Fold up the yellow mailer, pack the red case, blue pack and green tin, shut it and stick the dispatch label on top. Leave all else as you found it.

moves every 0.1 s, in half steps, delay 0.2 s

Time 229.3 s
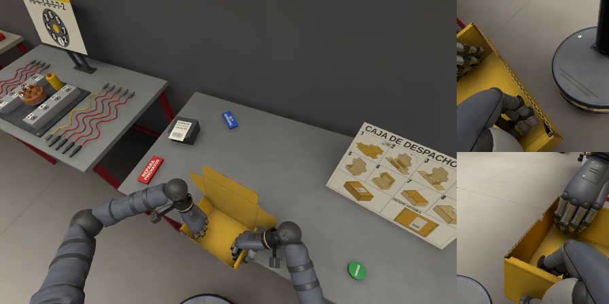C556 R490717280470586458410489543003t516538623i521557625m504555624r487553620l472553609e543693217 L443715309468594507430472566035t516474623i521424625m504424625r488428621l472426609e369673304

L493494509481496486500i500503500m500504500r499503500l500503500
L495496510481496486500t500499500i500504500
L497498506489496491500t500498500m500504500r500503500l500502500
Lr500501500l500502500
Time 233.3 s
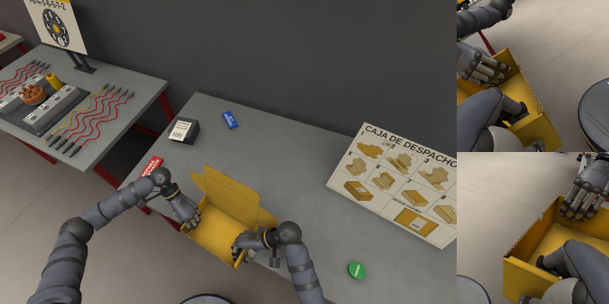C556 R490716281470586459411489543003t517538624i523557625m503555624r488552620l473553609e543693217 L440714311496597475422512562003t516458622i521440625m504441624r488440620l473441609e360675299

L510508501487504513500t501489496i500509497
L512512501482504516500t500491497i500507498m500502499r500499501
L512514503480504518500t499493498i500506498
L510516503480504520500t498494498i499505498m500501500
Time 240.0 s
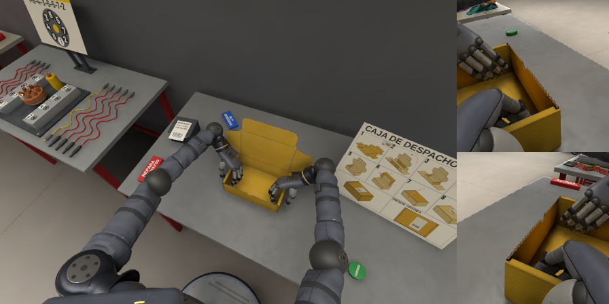C556 R531716331475586456406490534026t514526624i521567626m504567625r487567621l472566609e550668272 L480716358480587454417510555024t516473624i520433625m504434625r488432621l472431609e424668335

R500494502502502498500 L500494502502500498500
R502476502513504493500 L500474502513498493500
R502456500523506488500 L500452502523496488500
R500442498528506485500 L498440498529498487500
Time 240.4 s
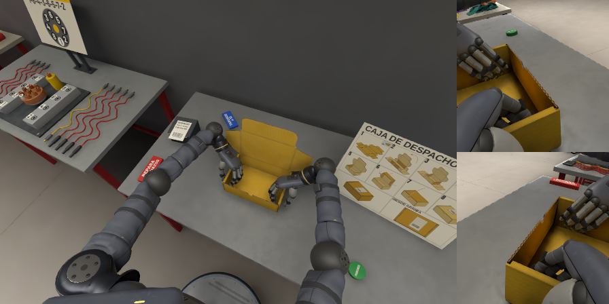C556 R531716331475587457406490534027t515526624i521568626m504567625r487568621l472570609e551669272 L480716358481587455417510555026t516474624i521432625m504433625r488432621l472430609e423669335

R498438496530504483500 L498436496534498485500t499503500i500497500m500497500r500497500l500497500
R501438490528504481500 L490440499531498487500t499512500i500489500m500488500r500489500l500489500
R508438483526508480500 L476446504529500491500t500520500i500481500m500484500r500483500l500481500
R521436470520518484500 L450454513523498492500t500525500i500476500m500478501r500478500l500480498
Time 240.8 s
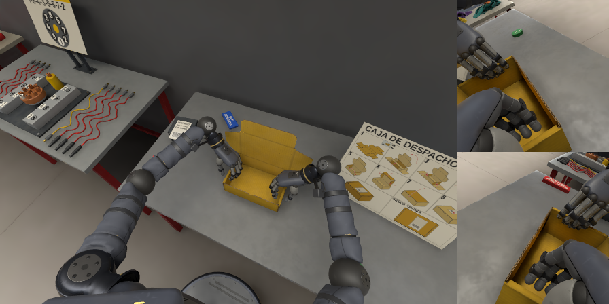C556 R532705332484596475407494536027t515525624i521568626m504567625r487568621l472570609e561672261 L480705359490596474417506555027t515474624i521432625m504432625r488431621l472429609e409669337

R537436453513530487500 L423462523515496495500m500482500r500483500
R552436437509540491500 L402470533508494497500r500489500e418478492
R564436424505548494500e563478396 L390476539506492499500l500497499
R568434418502554496500 L381482541504492498500
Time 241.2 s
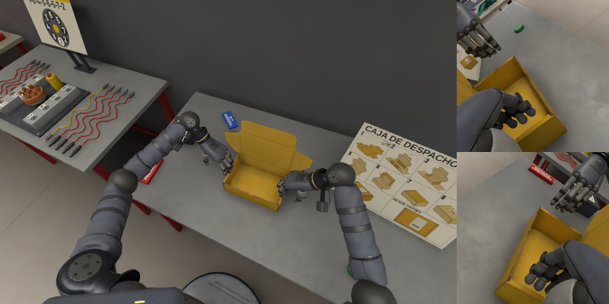C556 R538690325495600492414500551027t515525624i521568626m504567625r487568621l472570609e572671249 L468694363496600492416501554080t515501624i521405626m504406625r488406622l472406607e394666336

R568434418502554496500 L380490534502492498500l500498499
R568434420502554496500 L378502530502492498500
R568436420502554496500 L379510524504494500500
R570436420502554496500 L377518520504494500500
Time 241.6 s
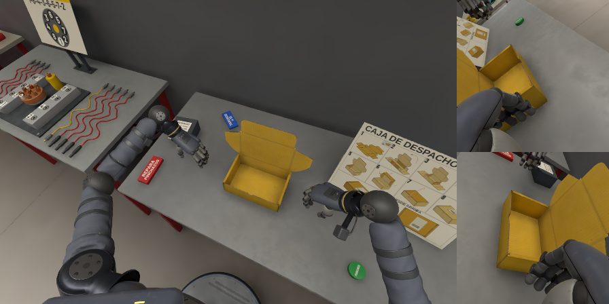C556 R553676308497600497441500580027t515525624i521568626m504567625r487568621l472570609e584665226 L443691371498600495412501548083t515503624i521404625m504404625r488403622l472404606e376662333

R568436422502552496500 L376522518504494498500
R545456446500536496500 L376524518504494498500l501501500
R516484479 L378522518502494500500e449474467
L377524520502494500500l500501501
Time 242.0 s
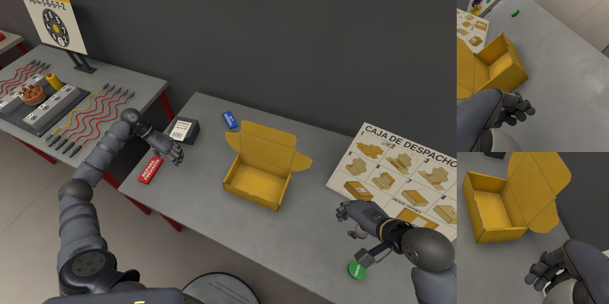C556 R568662291500600501476499597027t515525624i521568626m504567625r487568621l472570609e588655202 L416695376500600498410501544083t515503624i521404625m504404625r488403622l472403606e361659325

L381524520502494500500l500501501
L419516510502496500500l500501501
L468506503l500499499
hold
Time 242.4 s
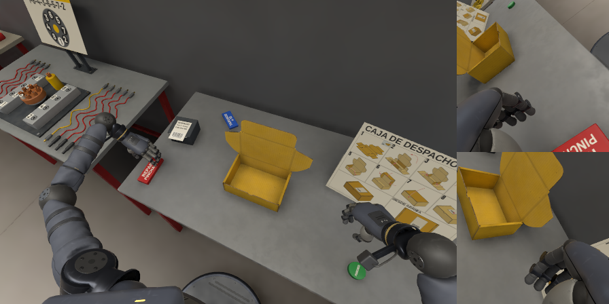C556 R569662290500600500478500598027t515525624i521568626m504567625r487568621l472570609e588653200 L390700380500600499408501540083t515503624i521404625m504404625r488403622l472404607e352655318

hold
L502500500
hold
L498498498
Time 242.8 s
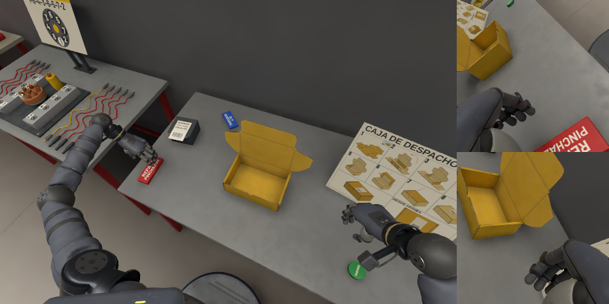C556 R569662290500600500478500598027t515525624i521568626m504567625r487568621l472570609e588653200 L389700380500600500408500540083t515503624i521404625m504404625r488403622l473406607e351654318

R500498498
hold
L500500500
hold
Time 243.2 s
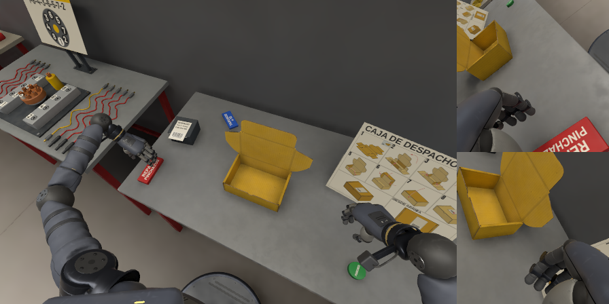C556 R569662290500600500478500598027t515525624i521568626m504567625r487568621l472570609e588653200 L388700380500600500408500540083t515503624i521404625m504404625r488403622l473406607e351654318

hold
L500532498
L502566498500498500500
L504576498
L502568500
L502560498
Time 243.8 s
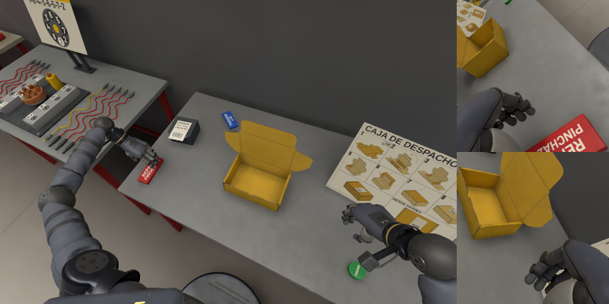C556 R569662290500600500478500598027t515525624i521568626m504567625r487568621l472570609e588653200 L388704380500600500408500540083t515503624i521404625m504404625r488403622l473406607e351656317

L500550498
L500528500
L500508500
hold
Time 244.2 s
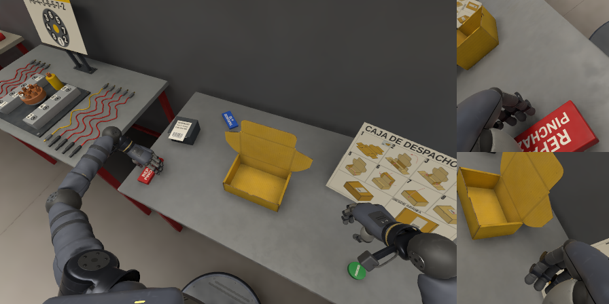C556 R569662290500600500478500598027t515525624i521568626m504567625r487568621l472570609e589653200 L389719379500600500408500539083t515503624i521404625m504404625r488403622l473406607e353661317

Lt500494500i500504500m500505500r500503500l499505502
L500500500t500486500i500512500m500512500r500511500l499513502
Lt500487500i500512500m500512500r500511500l500513501
Lt500488500i500511500m500512500r500511500l500509499
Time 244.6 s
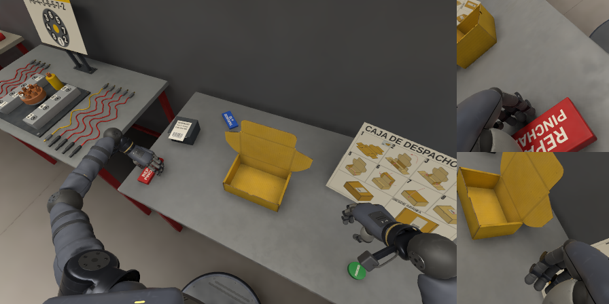C556 R569662290500600500478500598027t515525624i521568626m504567625r487568621l472570609e588653200 L389721379500600500408500539083t515502624i521405625m504404625r488403622l473407608e353662317

Lt500499500i499500500m500501500r500507500l500499499
Lt500495500i500502500m500501500r500507500l500499500
Lt501490500i500504500m500501500
Lt501485498i500508499m500504499r500502499l500501500
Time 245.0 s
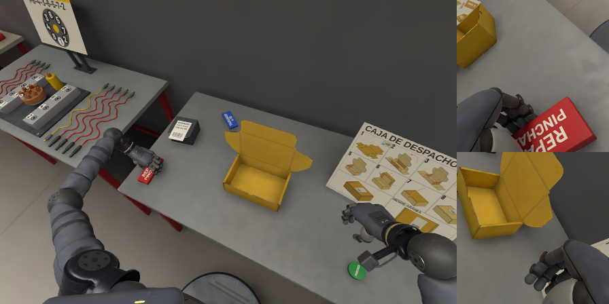C556 R569662290500600500478500598027t515525624i521568626m504567625r487568621l472570609e588653200 L389721379500600500408500539055t515488624i521418626m504418625r488417622l472421609e353662317

Lr500502499
Lt500486498i500509499m500505499l500503500
Lm500505500
hold
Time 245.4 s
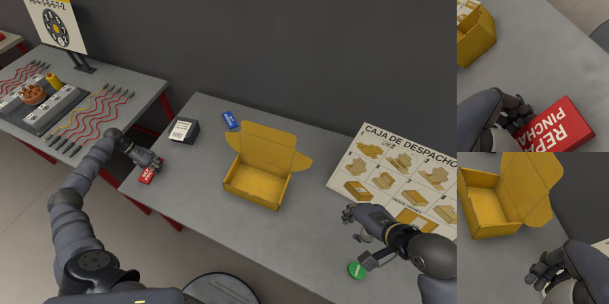C556 R569662290500600500478500598027t515525624i521568626m504567625r487568621l472570609e588653200 L389721379500600500408500539052t516485624i521419625m504419625r487419621l472420609e353662317

hold
L508466499500496500500
L520434496500492500500
L545428490500482500500
L572442485500474500500e477470486
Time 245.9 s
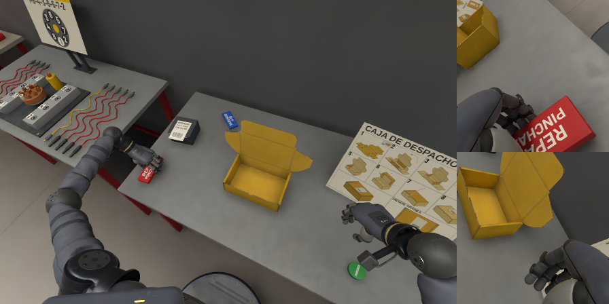C556 R568662290500600500478500598027t515525624i521568626m504567625r487568621l472570609e588653200 L390716379500600500407500537051t516486624i521419625m504419625r487419621l472423609e353661317

L594456481500464500500
L611466479500458500500
L619470476500454498500
L621470476500454498500
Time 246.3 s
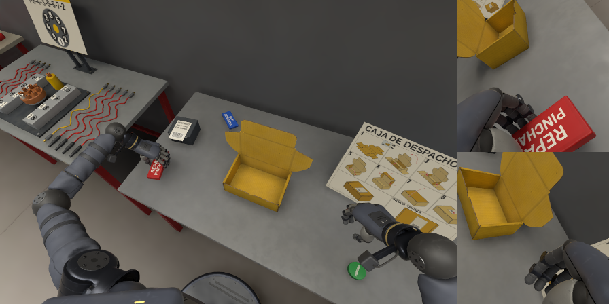C556 R569662290500600500478500598027t515525624i521568626m504567625r487568621l472570609e588653200 L404706377499600500402499520051t516486624i521419625m504419625r487419621l472423609e348655314

L621468476500454498500
L621468478500454498500
L621470478500454498500
L621470476500454500500
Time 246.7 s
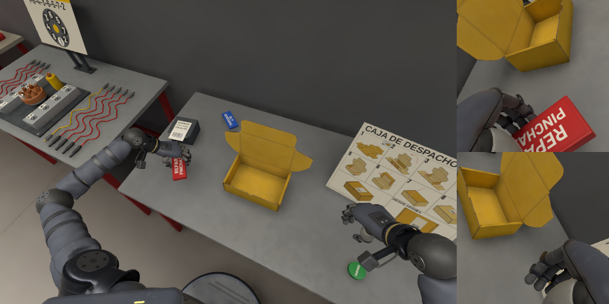C556 R569662290500600500478500598027t515525624i521568626m504567625r487568621l472570609e588653200 L433699371500600500402500482051t516486624i521419625m504419625r487419621l472423609e350656316

L619468476500452500500t499486498
L619468478500452498500
L619472476500454498500
L619478474500458500500
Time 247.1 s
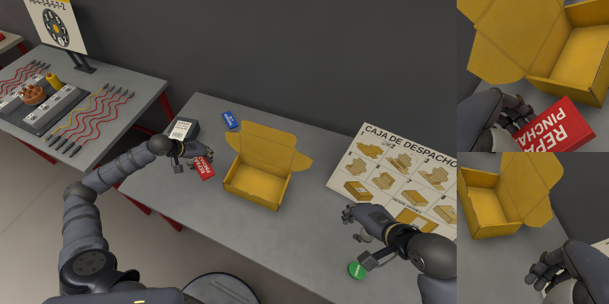C556 R569662290500600500478500598027t515525624i521568626m504567625r487568621l472570609e588653200 L458692366499600500413499450051t515486624i521419625m504419625r487419621l472423609e363662325

L618488469500462500500
L618500465500464500500
L616512461500468500500
L613520459502474500500e624512502
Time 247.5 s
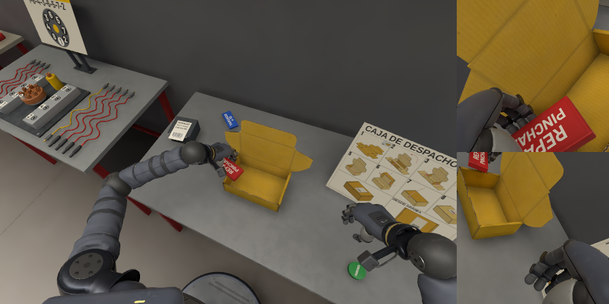C556 R569662290500600500478500598027t515525624i521568626m504567625r487568621l472570609e588653200 L484689360500600500432500426051t515486624i521419625m504419625r487419621l472423609e388668334

L606528462502478500500e613510493
L595536469500480498500e600514484
L574554479500484498500e575520477
L553570491500488500500
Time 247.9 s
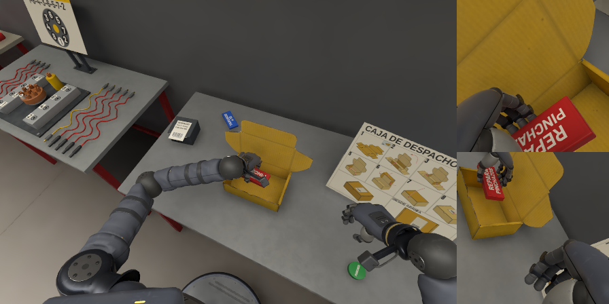C556 R569662290500600500478500598027t515525624i521568626m504567625r487568621l472570609e588653200 L508694352500600500448500415051t515486624i521419625m504419625r487419621l472423609e416671335

L528582501
L509586507
L499576506
L498560502t499489499i499506500m500503500
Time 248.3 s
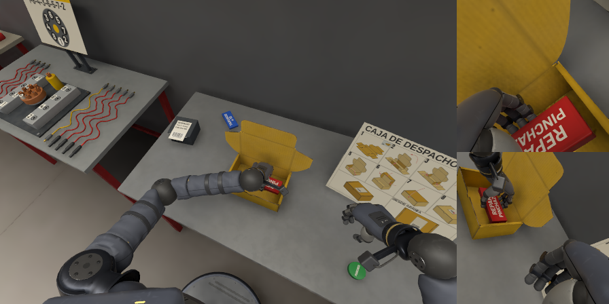C556 R569662290500600500478500598027t515525624i521568626m504567625r487568621l472570609e588653199 L518707350499600500454499411051t515486624i521419625m504419625r487419621l472423609e428677330

L498534500t500496500i500502500m500501500r500501500
Lt500501500i500499500m500499500r500499500l500499500
Lt500502500i500498500m500498500r500497500l500497500
Lt500503500i500497500m500496500r500496500l500496500
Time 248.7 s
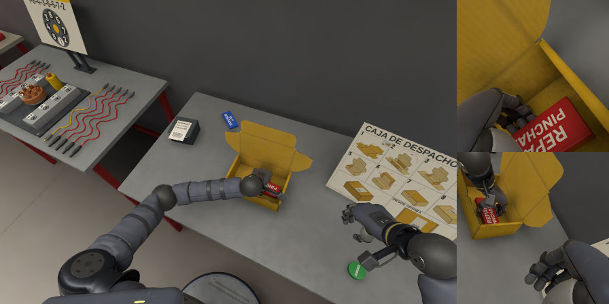C556 R569662290500600500478500598027t515525624i521568626m504567625r487568621l472570609e588653199 L518720351500600500454500411053t515487624i521419625m504419625r487419621l472423609e426682327

Lt500504500i500496500m500496500r500495500l500495500
Lt500507500i500494500m500495500r500494500l501491500
Lm500496500
hold
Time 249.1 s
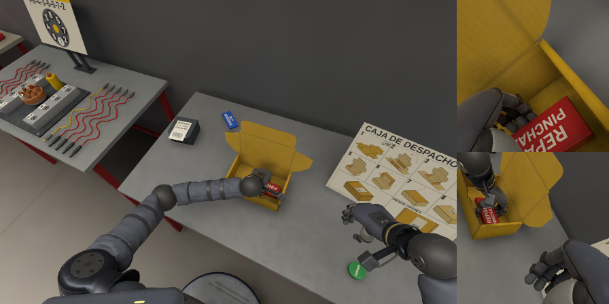C556 R569662290500600500478500598027t515525624i521568626m504567625r487568621l472570609e588653199 L518720351500600500454500411059t515490624i521416625m504415625r487415621l472419609e426682327

Ll500498500
Ll499498499
hold
hold
L498452498e503478514
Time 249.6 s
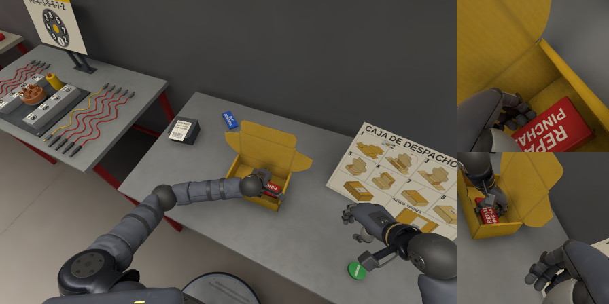C556 R569662290500600500478500598027t515525624i521568626m504567625r487568621l472570609e588653199 L518720351500600500454500411069t515495624i521411625m504411625r487411621l473411609e426682327

L496406498e506460525
L488388495e503456526
L475394491500500500500e494460523
L450400493
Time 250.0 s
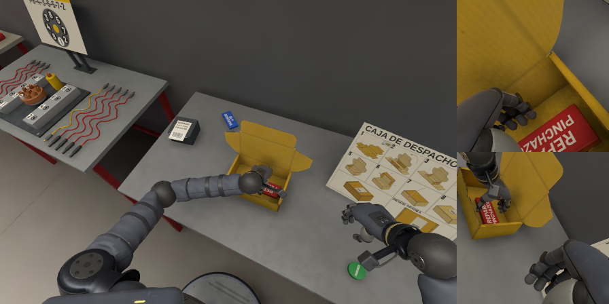C556 R569662290500600500478500598027t515525624i521568626m504567625r487568621l472570609e588653199 L518710351500600500454500411069t515495624i521411625m504411625r487411621l473413610e426678330

L428406499
L411416505
L401420510
L396422512e417456522
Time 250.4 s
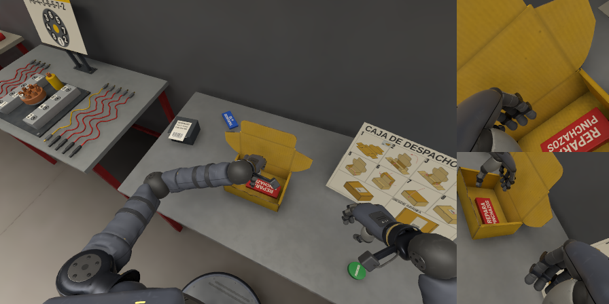C556 R569662290500600500478500598027t515525624i521568626m504567625r487568621l472570609e588653199 L508689349500600500454500411069t515495624i521411625m504411625r487411621l473413610e421670335

L396422512e403426525
L396422512e394410518
L396422512e395416504
L396422512e404436491
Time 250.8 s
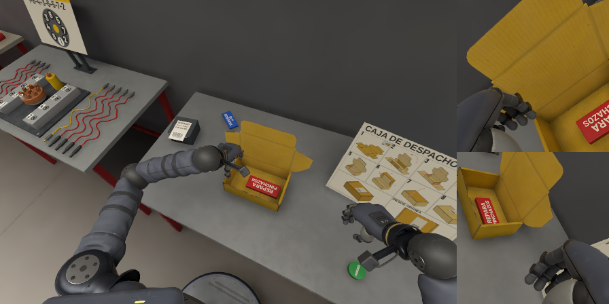C556 R569662290500600500478500598027t515525624i521568626m504567625r487568621l472570609e588653199 L486672352500600500454501411069t515495624i521411625m504411625r487411621l473413610e403660340

L396422512e403434480
L396424514e404440472
L396422512
L398422512
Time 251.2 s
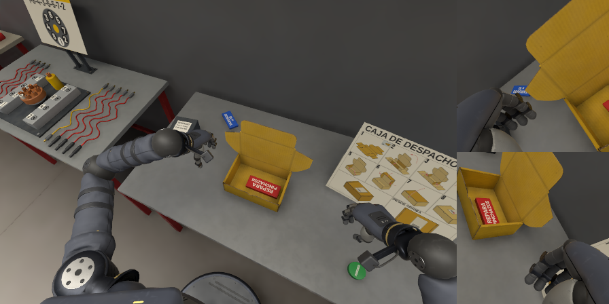C556 R569662290500600500478500598027t515525624i521568626m504567625r487568621l472570609e588652199 L467657354500600500454500411069t515495624i521411625m504411625r487411621l473413610e381644338

L406428511
L441456508
L480484502
L500500502
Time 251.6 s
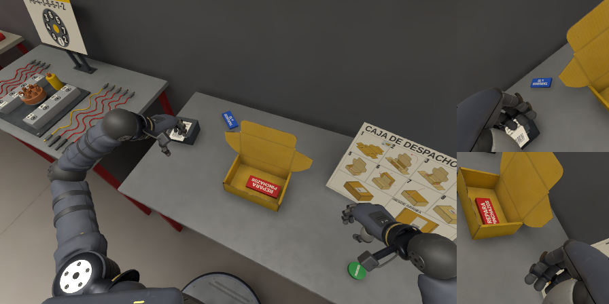C556 R569662290500600500478500598027t515525624i521568626m504567625r487568621l472570609e588652199 L442639357500600500454500411069t515495624i521411625m504411625r487411621l473413610e365637331

hold
B501500499
B509500490
B523499473
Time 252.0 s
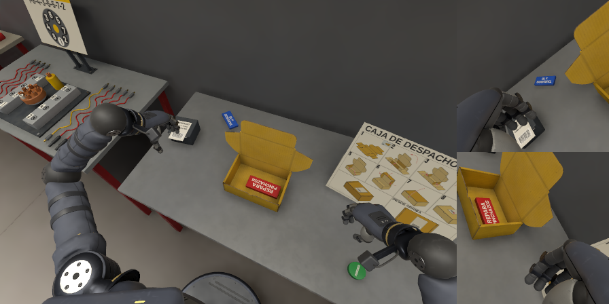C556 R569662290500600500478500598027t515525624i521568626m504567625r487568621l472570609e588652199 L440637357500600500454500411069t515495624i521411625m504411625r487411621l473413610e364636330

L508502505 B538498454
R511508507 B549498443
L513504507 B553497440
B550497442
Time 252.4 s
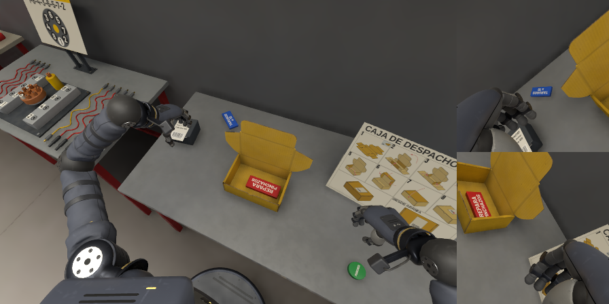C556 R577661288501600500486500599027t515525624i521568626m504567625r487568621l472570609e591652197 L453636364501600500448501415069t515495624i521411625m504411625r487411621l473413610e377636344

B542498452
B528499469
L490496495 B512500486
R492494499
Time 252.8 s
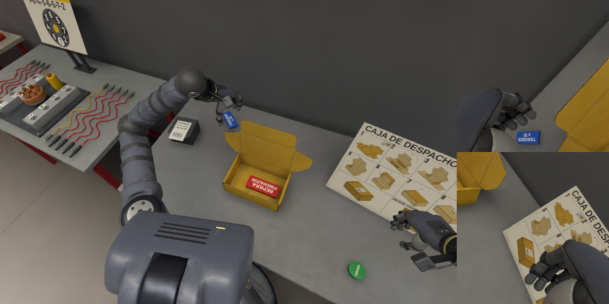C556 R600662284500600500502500600027t515525624i521568626m504567625r487568621l472570609e596652191 L492637381500600500434499425069t515495624i521411625m504411625r487411621l473413610e411636373

R490494497 L486496495
hold
hold
hold
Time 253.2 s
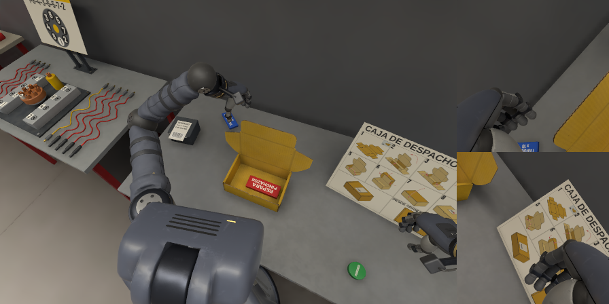C556 R602661283500600500505500600027t515525624i521568626m504567625r487568621l472570609e597653191 L496636382500600500432500427069t515495624i521411625m504411625r487411621l473413610e415636376

L502500500
hold
hold
hold
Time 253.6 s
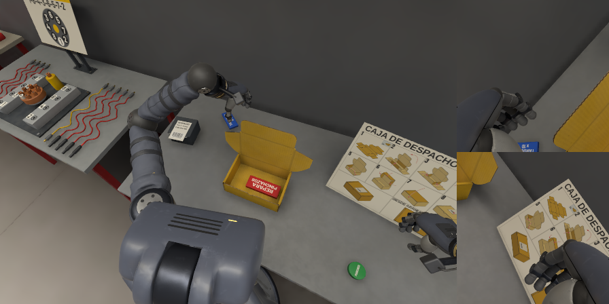C556 R602662283500600500505500600027t515525624i521568626m504567625r487568621l472570609e597653190 L496637382500600500432500427069t515495624i521411625m504411625r487411621l473413610e415636376

L494536538500508500500t500504500i500496500m500496500r500496500l499493498
L487570575500514500500
L481584593500516500500
L481584593500518500500l500497499
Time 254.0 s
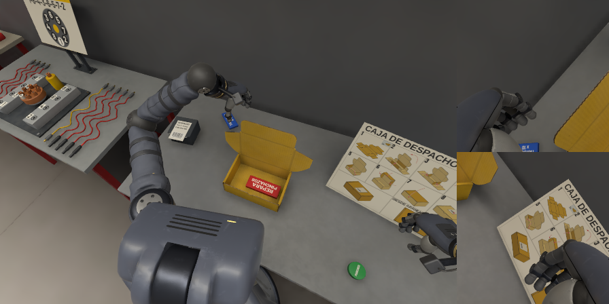C556 R602662283500600500505500600027t515525624i521568626m504567625r487568621l472570609e597653190 L496637382500600500431500427069t515496624i521411625m504411625r487411621l473412610e413638376

L483586591500518500500m500499500r500499500l500498499
L485586589502516498500
L485584591502516498500
L483584591502518498500
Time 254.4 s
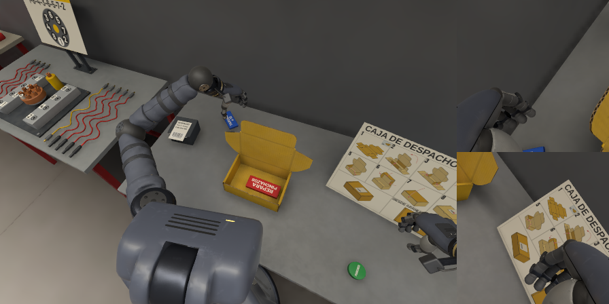C556 R602662283500600500505500600027t515525624i521568626m504567625r487568621l472570609e597653190 L492657404499600499422499438077t515499624i521407625m504407625r487407621l472406608e403643371

L483586591502518500500
L483586591502516500500
L485584591502516500500
L485582589502516500500
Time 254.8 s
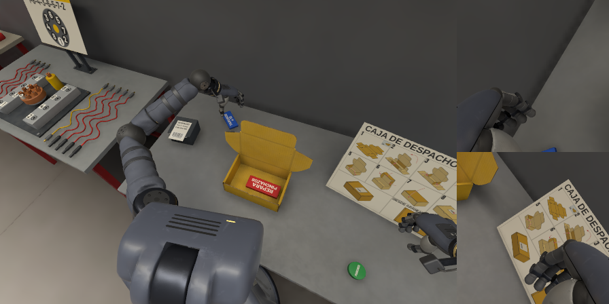C556 R602662283500600500505500600027t515525624i521568626m504567625r487568621l472570609e597653190 L488676423500600500414500448077t515499624i521407625m504407625r487406621l473408608e403648371

L485582589502516500500e563526518
L486578585500516500500e575518517
L491548553502510500500e553510513
L498516518502504500500
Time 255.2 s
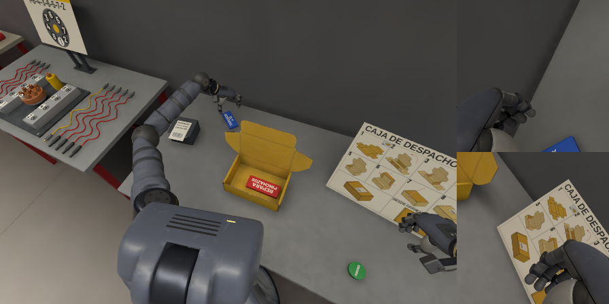C556 R602662283500600500505500600027t515525624i521568626m504567625r487568621l472570609e597653190 L485694443500600500409499459077t515499624i521407625m504407625r487406621l473408608e414654374

hold
hold
hold
L500500500
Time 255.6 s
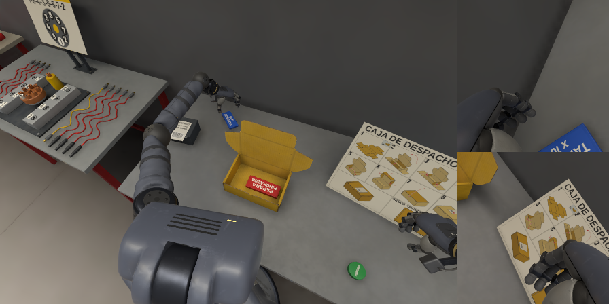C556 R602662283500600500505500600027t515525624i521568626m504567625r487568621l472570609e597653190 L484700449500600500407500464077t515499624i521407625m504407625r487406621l473408608e421656376

L500518500
L500548500
L502570500
L502572500500498500500
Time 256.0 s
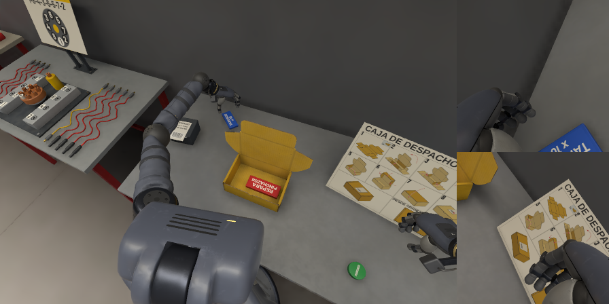C556 R602662283500600500505500600027t515525624i521568626m504567625r487568621l472570609e597653190 L484701449500600500407500464077t515499624i521407625m504407625r487406621l473408608e421656375

L502566500
L500556500
L500538500
L498518500
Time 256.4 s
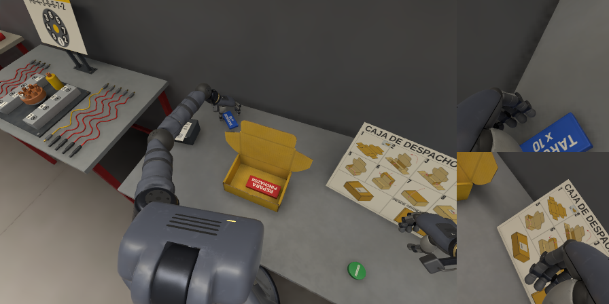C556 R602662283500600500505500600027t515525624i521568626m504567625r487568621l472570609e597653190 L484714450500600500407500463077t515499624i521407625m504407625r487406621l473408608e423662374

hold
hold
L500500500t500492500i500508500m500509500r500509500l500509501
Lt500488500i500512500m500512500r500513500l500513501
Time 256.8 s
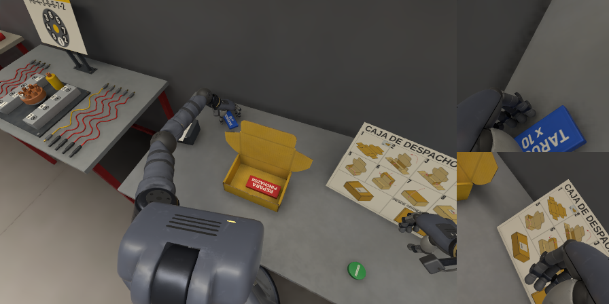C556 R602662283500600500505500600027t515525624i521568626m504567625r487568621l472570609e597653190 L484721450500600500407500463077t515499624i521407625m504407625r487406621l473408608e425664374

Lt500488500i500511500m500512500r500512500l500512500
Lt500489500i500512500m500512500r500512500l499508500
Lt500490500i500506500m500511500r500505500
Li500505500m500505500r500505500l500503500
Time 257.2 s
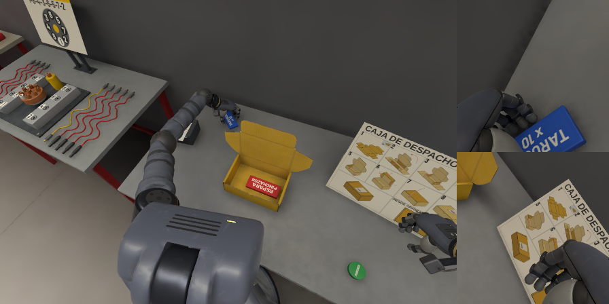C556 R602662283500600500505500600027t515525624i521568626m504567625r487568621l472570609e597653190 L484721450500600500407500463056t515489624i521418626m504417625r487418621l473421609e425664374

Lt500499500i500501500m500499500r501500500l500502500
Lt500493499i500504499m500501499r500501500
Lt500487498i500507499m500503499r500501500
Lt500486498
Lt500485498i500509499m501506499r500502500l500502500
Li500510499
hold
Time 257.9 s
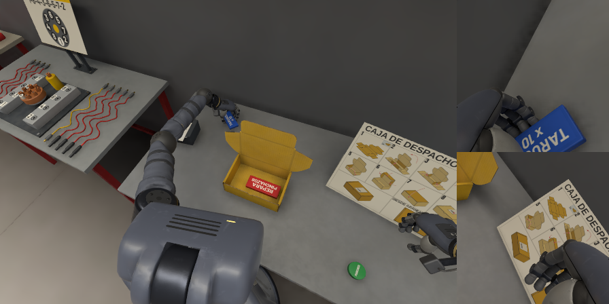C556 R602662283500600500505500600027t515525624i521568626m504567625r487568621l472570609e597653190 L484721450500600500407500463045t515484625i521424625m504424625r487423622l472427609e425664374

Lm500505499
hold
L502480496
L503440492
L506408482
L511396467
